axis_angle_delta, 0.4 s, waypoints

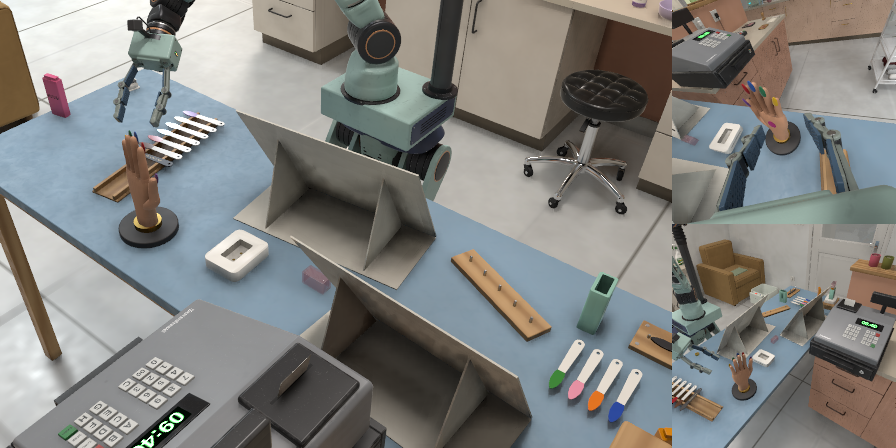R 544 -245 228, 74 37 -57, 45 -89 0, 69. Base. Camera 1279 861 998, -61 -46 -65, -62 78 2

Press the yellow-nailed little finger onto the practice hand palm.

done
